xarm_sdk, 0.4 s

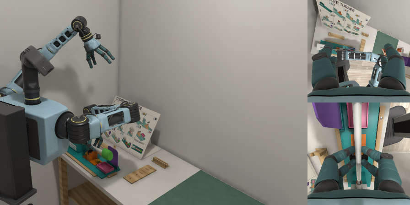R 393 -60 877, -4 -10 -99, -95 31 0, 9, tips 19 -14 129, 19 12 129, -19 12 130, -19 -13 130. L 455 -68 1367, 35 -36 -87, -7 -93 36, 112, tips 19 66 131, 19 -66 131, -19 -66 131, -19 66 131. Base. Camera -724 -929 1697, 85 39 -35, 44 -90 7
right.set_servo_cartesian([393.1, -59.7, 877.1, 179.7, -6.4, -108.3])
right.set_gripper_position(70)
right.move_thumb(18.8, -13.7, 129.1)
right.move_index(18.6, 11.8, 129.3)
right.move_middle(-18.6, 12.0, 129.6)
right.move_ring(-18.6, -13.0, 129.6)
left.set_servo_cartesian([454.6, -67.9, 1367.5, 157.7, -20.6, 4.1])
left.set_gripper_position(850)
left.move_thumb(18.6, 66.1, 131.0)
left.move_index(18.6, -66.1, 131.0)
left.move_middle(-18.6, -66.1, 131.0)
left.move_ring(-18.6, 66.1, 131.0)
base.move(0.0, 0.0, 0.0)

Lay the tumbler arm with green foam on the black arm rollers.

right.set_servo_cartesian([392.9, -57.6, 877.4, 179.6, -6.5, -108.3])
right.set_gripper_position(4)
right.move_thumb(18.8, -6.8, 126.2)
right.move_index(18.6, 3.0, 125.4)
right.move_middle(-18.6, 1.9, 125.6)
right.move_ring(-18.6, -0.1, 124.3)
left.set_servo_cartesian([454.3, -69.1, 1367.5, 157.6, -20.5, 4.1])
base.move(0.0, -0.1, 0.0)
